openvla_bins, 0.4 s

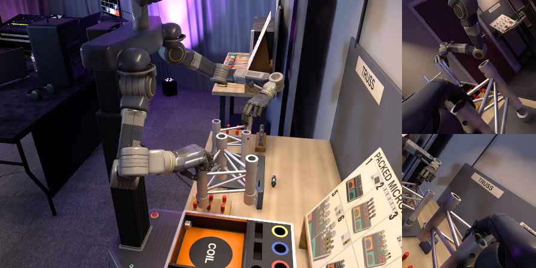R 1 108 959, 43 60 67, 71 -69 16, 30, tips 15 22 124, 24 68 125, 5 65 125, -10 43 56, -22 42 51. L 201 -50 1406, -30 95 11, 57 9 82, 31, tips 16 -21 124, 23 -67 125, 5 -66 126, -10 -42 56, -22 -42 51. Base. Camera 861, -2 -87 -49

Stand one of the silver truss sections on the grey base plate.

128 128 128 128 128 128 41 128 128 128 128 128 128 128 128 128 128 128 128 128 128 128 129 129 130 126 129 130 43 127 128 128 128 128 128 128 127 128 128 128 128 128 128 128 128 128 128
